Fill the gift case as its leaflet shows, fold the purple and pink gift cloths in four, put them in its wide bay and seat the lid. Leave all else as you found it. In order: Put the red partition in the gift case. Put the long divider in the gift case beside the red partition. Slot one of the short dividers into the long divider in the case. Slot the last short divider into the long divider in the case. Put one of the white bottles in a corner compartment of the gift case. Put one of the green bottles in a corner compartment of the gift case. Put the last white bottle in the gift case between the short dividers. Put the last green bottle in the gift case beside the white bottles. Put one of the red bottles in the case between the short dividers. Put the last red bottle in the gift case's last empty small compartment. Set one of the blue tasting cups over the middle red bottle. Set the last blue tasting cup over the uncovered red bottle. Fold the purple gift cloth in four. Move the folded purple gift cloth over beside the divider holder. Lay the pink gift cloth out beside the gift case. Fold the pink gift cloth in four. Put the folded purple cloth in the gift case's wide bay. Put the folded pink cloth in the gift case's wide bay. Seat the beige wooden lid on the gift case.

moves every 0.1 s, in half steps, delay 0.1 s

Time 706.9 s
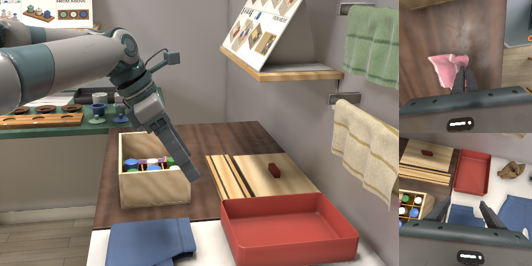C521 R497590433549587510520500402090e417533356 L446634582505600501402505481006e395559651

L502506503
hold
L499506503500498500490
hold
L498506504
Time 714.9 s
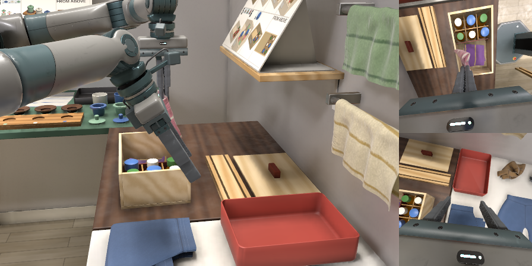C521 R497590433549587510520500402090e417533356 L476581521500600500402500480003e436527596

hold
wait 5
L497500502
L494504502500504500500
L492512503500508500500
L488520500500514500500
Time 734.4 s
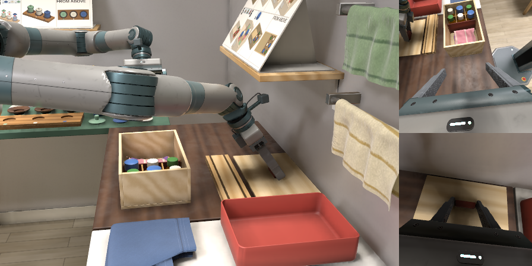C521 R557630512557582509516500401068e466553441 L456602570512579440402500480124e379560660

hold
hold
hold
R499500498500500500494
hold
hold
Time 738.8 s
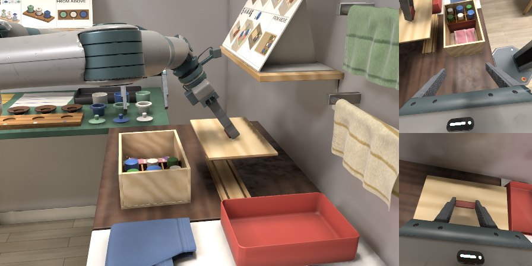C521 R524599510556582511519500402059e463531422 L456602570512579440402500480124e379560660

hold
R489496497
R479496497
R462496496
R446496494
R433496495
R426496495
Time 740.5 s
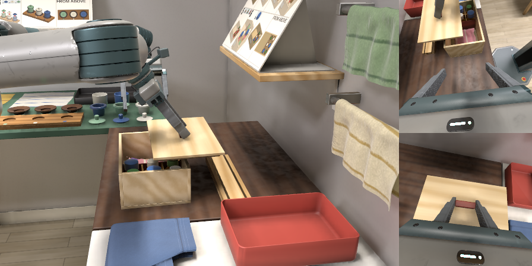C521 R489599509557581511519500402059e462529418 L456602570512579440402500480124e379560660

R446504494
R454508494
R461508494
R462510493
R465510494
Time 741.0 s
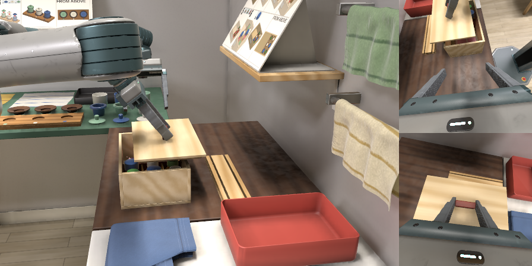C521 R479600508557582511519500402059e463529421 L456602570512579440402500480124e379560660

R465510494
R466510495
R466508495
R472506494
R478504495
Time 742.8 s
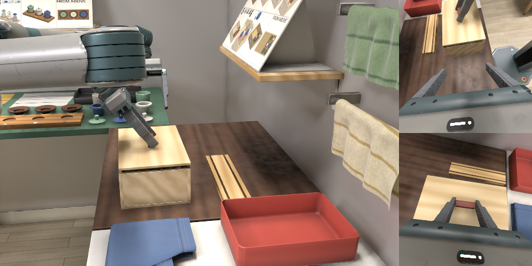C521 R470605507556582511520500402059e464532423 L456602570512579440402500480124e379560660

R496504498
R496504498
R498504497
R499504498
R499502498
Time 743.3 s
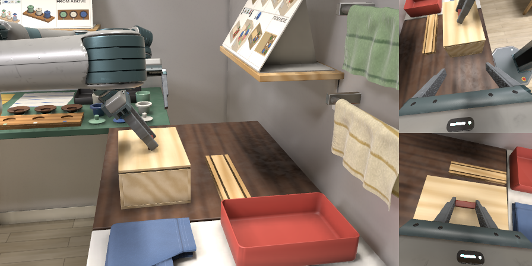C521 R469607507556582511520500402059e464533423 L456602570512579440402500480124e379560660

R499502498
R498502497
R498502497
R496504498
R498506497499500498500
hold
R499498498
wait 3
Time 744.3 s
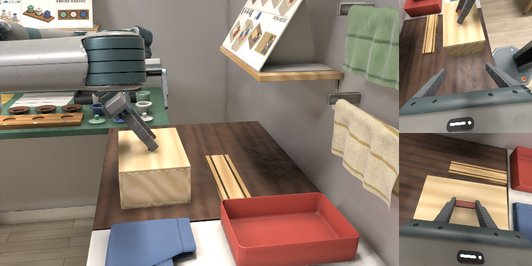C521 R469607507556582511520500402059e464534423 L456602570512579440402500480124e379560660

hold
hold
R498500497
R498508497
R498512497
R498516497
R498518497
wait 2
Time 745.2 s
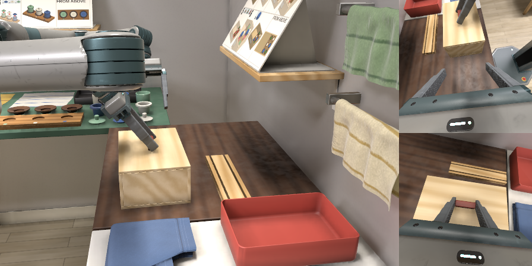C521 R469607507557581512520500402059e464535423 L455602570512579440402500480124e379560660

hold
hold
hold
R498516497
hold
hold
hold
R498518497
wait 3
R498520497
R498524497
R498528497
R498530497
R498532497
hold
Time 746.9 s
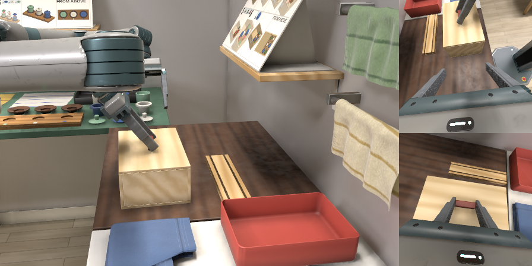C521 R469607507558581512520500402059e464535423 L455602570512579440402501480124e379560660

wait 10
R498526497
R498518497
R498510497
R498506497
R499504498
R499502498
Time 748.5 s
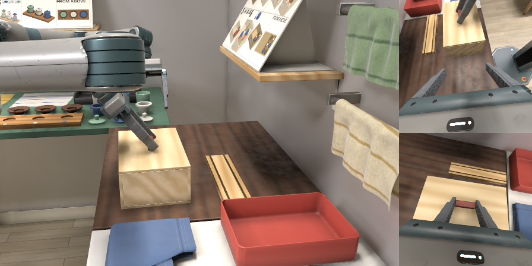C521 R469607507558580512520500402059e464535423 L456602570512579440402500480124e379560660

hold
hold
hold
hold
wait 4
R499498498500500500510
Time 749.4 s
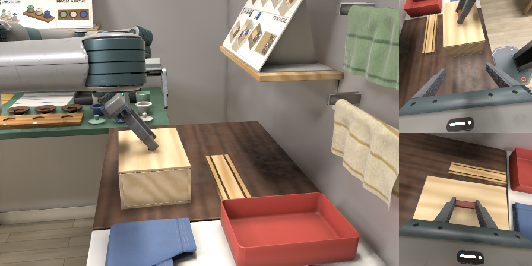C521 R470607507558581512520500402059e464535423 L456602570512579440402500480124e379560660

R499498498500500500507
hold
hold
R498500497500500500510
R498502497499500503500
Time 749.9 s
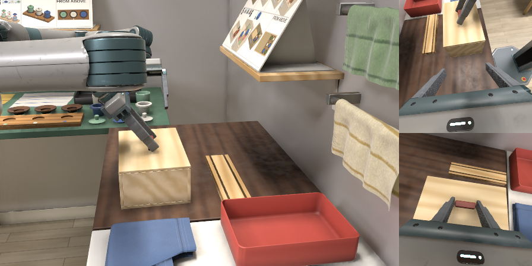C521 R470607507558581512520500402066e464535423 L456602570512579440402500480124e379560660

hold
hold
R498500497498500501508
R498498497
R499496498
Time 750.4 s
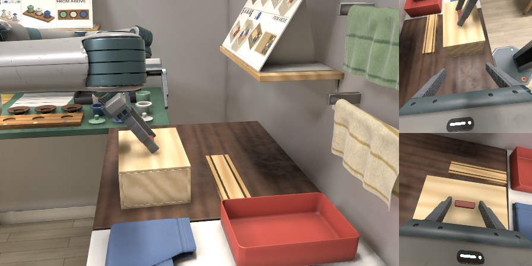C521 R469607507557581511520500402085e464535423 L456602570512579440402500480124e379560660

R499492498500500500500
R500482500
R500472500
R502462499500500500503
R501454497
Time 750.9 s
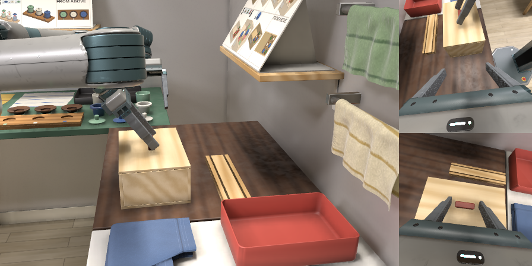C521 R470604507557582511520500402087e464533423 L456602570512579440402500480124e379560660

R504450495
R507450489
R513456473501500502500
R522460456499500503500
R529468437500500504503
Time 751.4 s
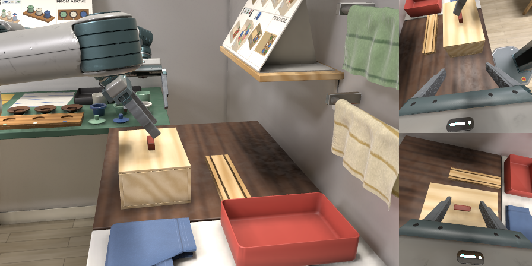C521 R471595505556582511520500402087e462527420 L456602570512579440402500480124e379560660

R536474423499500506500
R542480412
R543482407499500506500e451498389
R544482404499500506500e447500389
R542482405499500506500e444500396
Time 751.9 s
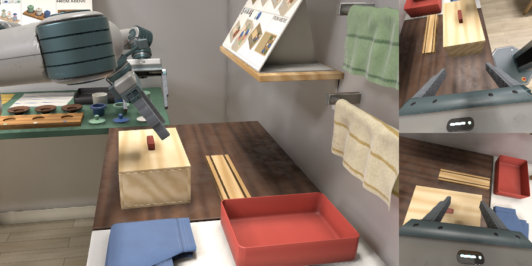C521 R479591489553584511520500402090e455525401 L456602570512579440402500480124e379560660

R540484406499500506500e444506403
R538488407e445512412
R534490408500500504500e443512420
R531494410499502503500
R526496410499502503500
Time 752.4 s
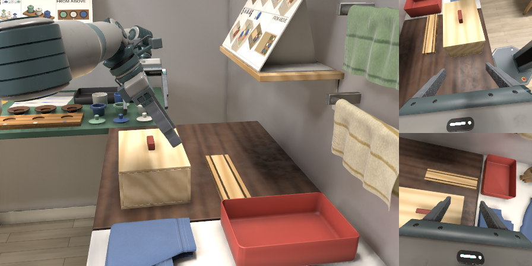C521 R487588471550586510520500402090e444526381 L456602570512579440402500480124e379560660

R523498412
R523498412
R523498412499500503500
R523500412
R523498412
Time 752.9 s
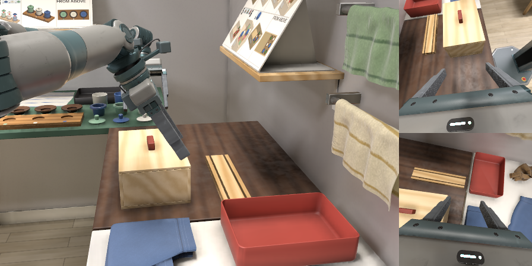C521 R492588454549587510520500402090e432529368 L456602570512579440402500480124e379560660

R523500417
R520498423498500501500e456508464
R517498437
R511498453
R505498471
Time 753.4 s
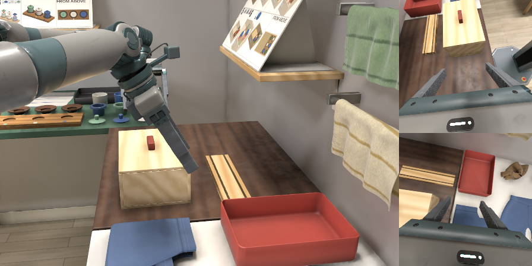C521 R496588438548587510520500402090e422532359 L456602570512579440402500480124e379560660

hold
hold
R499498498
hold
hold
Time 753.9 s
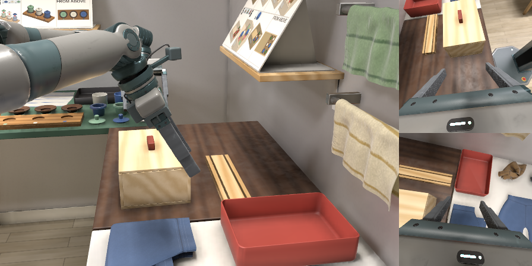C521 R497588436548587509520500402090e419533357 L456602570512579440402500480124e379560660

hold
hold
R498498501
hold
hold
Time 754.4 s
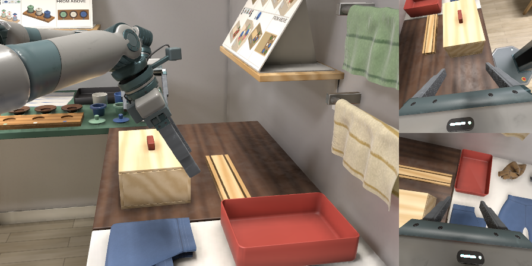C521 R497588436548587509520500402090e419533357 L456602570512579440402500480124e379560660

R498498501
done
